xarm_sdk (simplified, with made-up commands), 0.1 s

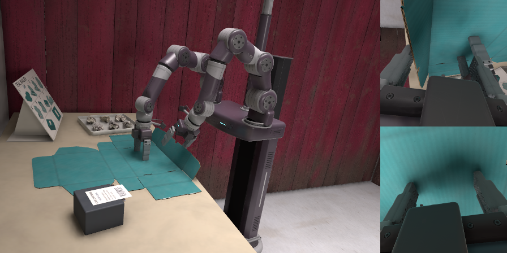R 495 -40 15, 1 0 -100, -1 -100 0, 94. L 391 66 89, 25 -47 -85, 96 -2 29, 94. Base. Camera 973 1092 551, -51 -80 -30, -86 50 11
right.set_servo_cartesian([495.5, -40.3, 14.9, -180.0, -0.4, -0.8])
right.set_gripper_position(848)
left.set_servo_cartesian([391.0, 66.3, 88.9, 161.1, 26.1, 80.2])
left.set_gripper_position(850)
base.move(0.0, 0.0, 0.0)

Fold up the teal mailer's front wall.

right.set_servo_cartesian([493.1, -40.7, 7.2, -179.7, -0.3, -0.7])
right.set_gripper_position(850)
left.set_servo_cartesian([394.3, 66.0, 89.2, 160.3, 26.1, 80.3])
base.move(0.0, -0.1, 0.0)
